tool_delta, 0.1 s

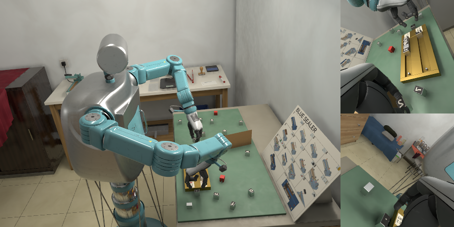R 26 852 901, 0 100 0, -100 0 5, 23, tips 15 20 124, 15 73 125, 6 43 74. L 45 826 1211, -6 99 9, -54 -11 84, 8, tips 16 -31 124, 16 -62 125, 6 -45 63. Base. Camera 912, -5 48 87, 100 10 0

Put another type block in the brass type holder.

R502500502500500496501t500501500i500499500m500500500 L524455496500504462492t502483494i502517494m500500500 B500500500
